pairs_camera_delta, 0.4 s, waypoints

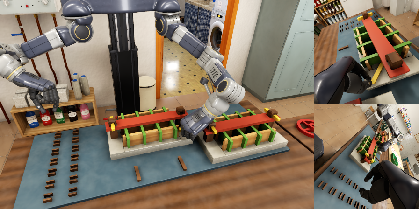R -372 16 717, 8 94 34, 97 -16 19, 9, tips 15 30 124, 15 64 126, 6 44 74, -10 40 66, -21 40 59. L 121 108 807, 0 61 79, 92 -31 23, 0, tips 15 -41 124, 17 -51 125, 6 -44 72, -10 -40 64, -21 -39 58. Base. Camera 596, 1 -83 -55

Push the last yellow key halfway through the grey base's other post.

R: position x=+0 y=+0 z=+0 grip=+1 thumb thumb_x=+0 thumb_y=+0 thumb_z=+0 index index_x=+0 index_y=+0 index_z=+0 middle middle_x=+0 middle_y=+0 middle_z=+0 ring ring_x=+0 ring_y=+0 ring_z=+0 little little_x=+0 little_y=+0 little_z=+0 | L: position x=+0 y=-9 z=-4 rotation rx=-2.3 ry=-3.6 rz=-3.3 thumb thumb_x=+0 thumb_y=+5 thumb_z=-1 index index_x=-1 index_y=-6 index_z=+0 middle middle_x=+0 middle_y=+0 middle_z=-1 ring ring_x=+0 ring_y=+0 ring_z=-1 little little_x=+1 little_y=-1 little_z=-1 | base forward=+0 left=+0 turn_left=+0.0
